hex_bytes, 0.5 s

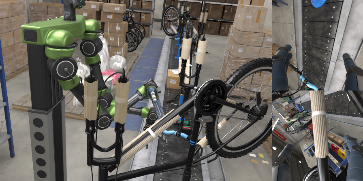R 159 572 1168, 24 39 -89, 35 82 45, 126, tips 0 -75 146, 12 74 147, -12 74 147. L 223 1018 1520, 47 88 -7, -87 48 13, 126, tips 0 75 145, 12 -74 147, -12 -74 147. Camera 1855, 3 38 92, 100 -8 0

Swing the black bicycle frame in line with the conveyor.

7FC8248307E57E87FE0008008008008008008008008008008078017EC800800800000800800800800800800800800800
